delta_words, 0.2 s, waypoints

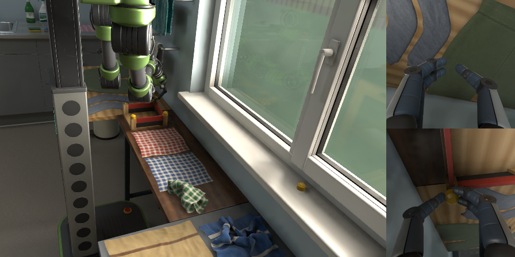R -144 717 1652, -11 98 14, -91 -4 -42, 16, tips 0 -17 145, 12 13 145, -12 19 145. L -468 650 1885, 0 100 0, -56 0 83, 16, tips 0 17 146, 12 -15 146, -12 -15 146. Base. Camera 822, 5 48 88, 99 -10 0

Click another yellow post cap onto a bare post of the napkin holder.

R right 2 down 6 tipleft 1 close 16t500519492i500493497m500476489 L right 0 close 1t500500499i500500500m500500500 B500500500
